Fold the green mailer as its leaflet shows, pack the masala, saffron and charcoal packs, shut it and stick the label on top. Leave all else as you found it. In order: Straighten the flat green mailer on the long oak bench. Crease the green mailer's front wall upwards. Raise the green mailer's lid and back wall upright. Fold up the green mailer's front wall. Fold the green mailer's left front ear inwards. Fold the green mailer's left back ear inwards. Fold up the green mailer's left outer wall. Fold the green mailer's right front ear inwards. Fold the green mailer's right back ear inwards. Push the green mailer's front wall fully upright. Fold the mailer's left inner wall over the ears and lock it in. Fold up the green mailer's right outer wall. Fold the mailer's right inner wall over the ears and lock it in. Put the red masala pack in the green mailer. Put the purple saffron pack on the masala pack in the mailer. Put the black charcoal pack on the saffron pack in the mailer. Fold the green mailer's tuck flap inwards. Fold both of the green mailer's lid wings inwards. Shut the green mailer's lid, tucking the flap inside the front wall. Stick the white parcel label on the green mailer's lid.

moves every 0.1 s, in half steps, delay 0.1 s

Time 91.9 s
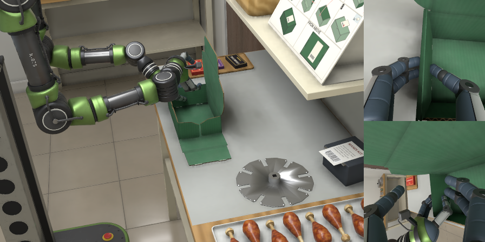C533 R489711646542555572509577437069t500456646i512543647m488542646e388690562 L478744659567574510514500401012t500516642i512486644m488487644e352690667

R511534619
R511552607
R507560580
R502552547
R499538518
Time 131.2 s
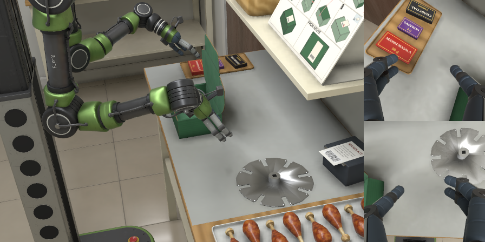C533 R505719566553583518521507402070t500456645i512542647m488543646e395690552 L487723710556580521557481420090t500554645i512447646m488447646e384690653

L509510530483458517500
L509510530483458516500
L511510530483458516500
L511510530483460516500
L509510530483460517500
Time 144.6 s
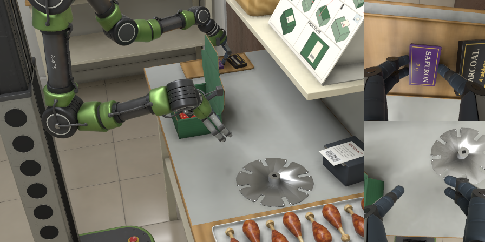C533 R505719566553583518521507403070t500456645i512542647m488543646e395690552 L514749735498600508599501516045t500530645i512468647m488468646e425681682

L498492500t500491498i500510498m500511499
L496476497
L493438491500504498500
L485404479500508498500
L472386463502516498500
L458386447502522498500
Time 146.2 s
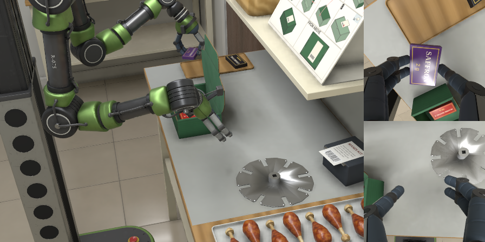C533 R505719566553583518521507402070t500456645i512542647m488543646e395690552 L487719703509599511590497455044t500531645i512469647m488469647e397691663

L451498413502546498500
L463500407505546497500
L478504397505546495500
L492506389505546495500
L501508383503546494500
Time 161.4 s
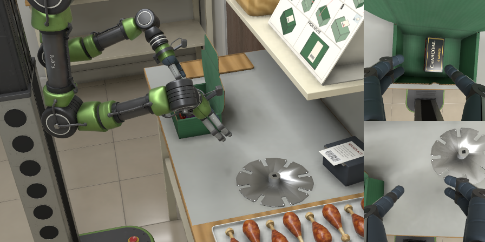C533 R505718566553583518521507403070t500456645i512542647m488543646e395690552 L478719646541591501514495401070t500544645i512457647m488457646e369688658

hold
B499500500
B492504500
B480510500
B467516499
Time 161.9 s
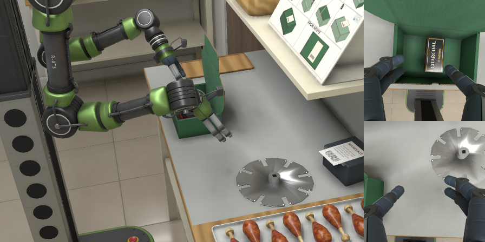C533 R504719567553583518521507403070t500456645i512542647m488543646e391690554 L476719646540591502514495401070t500544645i512457647m488457646e364688659

B456521499
B450524500
B449525500
B454523499
B462518499
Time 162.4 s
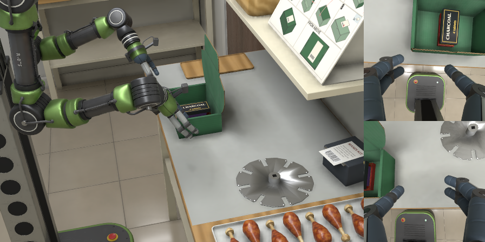C533 R475718575554582517521507402070t500456645i512542647m488543646e363690562 L447718654541591501514495401070t500544645i512457647m488457646e337688668

B474512500
B487506500
hold
hold
hold
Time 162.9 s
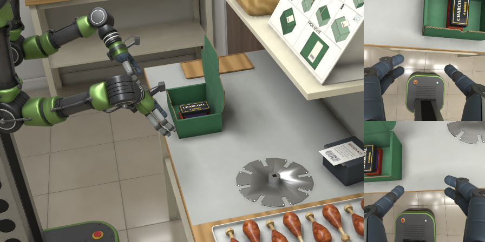C533 R465718578554583517521507402070t500456645i512542647m488543646e356690564 L438719657541591501514495401070t500544645i512457647m488457646e329688670

hold
hold
R499486520489490492500t500502500i500498500m500498500 L502504498490488500500t500498500i500501499m500502500 B500500500
R508478538480478487500t500506500i500495500m500495500 L517510495482476501500t500496500i500502499m500503500
R518472550473470481500 L530516493473466502500t500486499i500510499m500510499
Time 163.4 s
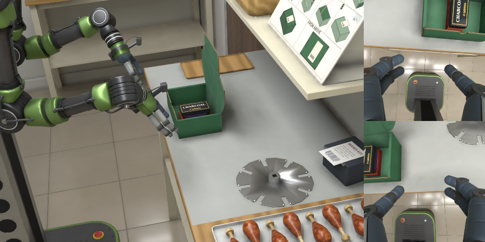C533 R466718578554582517522506403069t500456645i512542647m488543646e356690564 L439719657541591501515494401069t500544645i512457647m488457646e329688670

R520470554471468481500t500505500i500495500m500495500 L533518493471464501500t500497500i500502500m500502500
R517468555469468481500t500505500i500495500m500495500 L532518493471462501500t500487498i500511499m500510499
R515468555469468481500t500505500i500495500m500495500 L530518493471462502500t500504501i500499501m500499501
R514466555469468481500m500497500 L528518492472462500500
R515466555471466479500t500512498i500491498m500491499 L528518492472462500500
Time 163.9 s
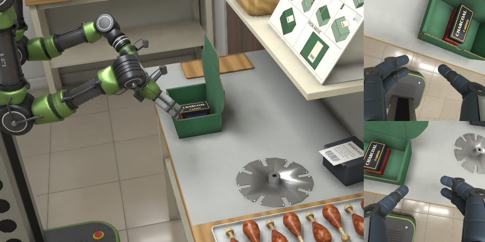C533 R470712589562578512542481411054t500464645i512535647m488535646e361690561 L446723655540591493540476412049t500532644i512466646m488466646e331688669

R515468555471466479500t500503500i500497500m500497500 L528518492472464500500i500498500m500498500
R516470553471468481500t500498500i500501500m500500501 L530518491471464502500
R516470553469468481500t500495501m500503501 L532522489471462502500
R516468553469468481500 L537528484473464502500
R515468555469466481500 L547544471478470500500
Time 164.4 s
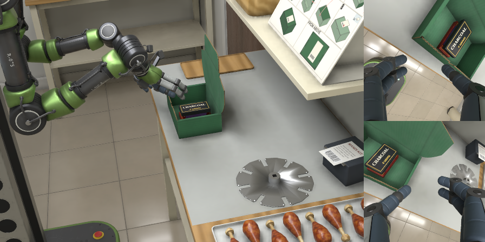C533 R474705602570570511558453433048t500467645i512532646m488532647e370691562 L453728653542589485564459436060t500539646i512462647m488462647e332689670

R515468555471468481500 L553560460484478499500
R515468555471468481500 L542570466490486498500
R516468553471468479500 L521570481
R516468553469466479500 L499550492
R514468553469466479500 L486528498500500500500
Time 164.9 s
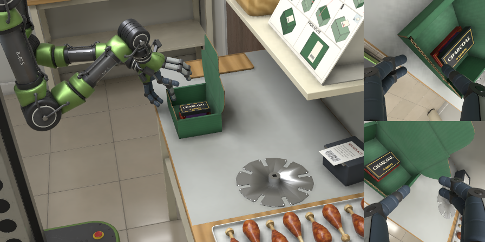C533 R479698614577562514562432461049t500466645i512533646m488533647e378690566 L462741647544588482572453449060t500539646i512462647m488462647e339690672

R514468553469468481500 L484510497
R516468553469468481500
R516468553469468481500
R520468554471468481500 Lt500498500
R532468554471468481500
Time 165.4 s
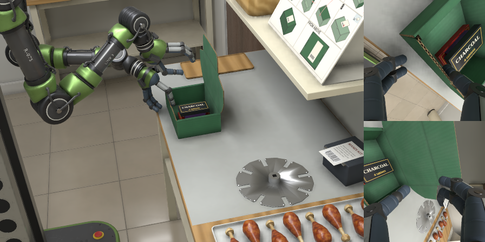C533 R482691625581554520556418494049t500466645i512533646m488533647e385689572 L460743646544588482572453449061t500540646i512462647m488462647e337690672

R548468552473472481500
R580470543480480487500
R602478533
R588504518497496495500
R556530507501498496500 Lt500497499
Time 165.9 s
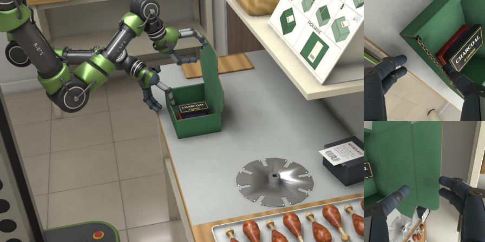C533 R497686635583550525548413515049t500466645i512533646m488533647e398684581 L460743647544588481572453449061t500540646i512462647m488462647e337690672

R522546502503500492500
R504546499504500490500
R498532498
Lt500499500
hold
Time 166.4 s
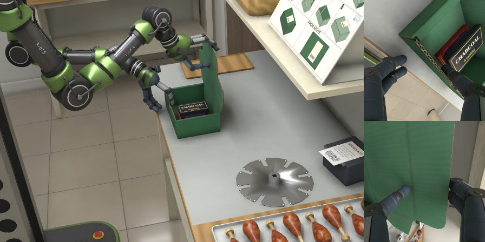C533 R502694636585545526543411514049t500466645i512533646m488533647e396685579 L460743646544588482572453449059t500538645i512462647m488462647e337690672

Lt500500501
hold
hold
R496502499504500490500
R498504500507498483500i500498500 Lt500501500
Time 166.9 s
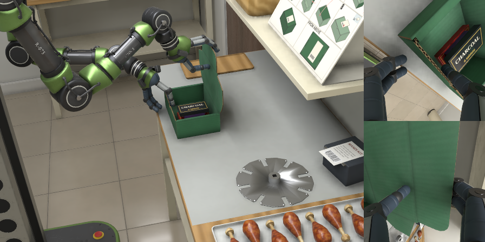C533 R503694636585545526543411514050t500466645i512534646m488533647e396685579 L460743647544588482572453449059t500538646i512462647m488462647e337690672

R498508502508496477500
R500510502508496475500
R504514503509498469500t500499500i500497500
R506518503511498467500i500496500
R504524503508498475500i500495500m500498499
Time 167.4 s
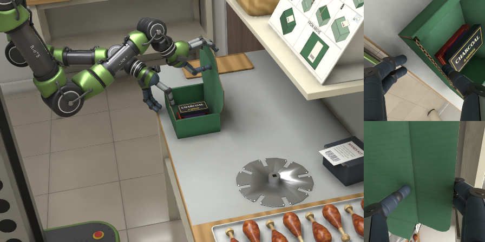C533 R503695636591528530526404509052t500467645i512536647m488535647e388688574 L460743646544588482572453449060t500539646i512462647m488462647e337690672

R500530500t500500501i500497500m500498499
R494540499t500504500i500494499m500494499
R488548498500500502500t500509499i500489499m500490499
R485556495497500508500t500515496i500482498m500482498
R481554495496500510500t500516495i500480497m500480497
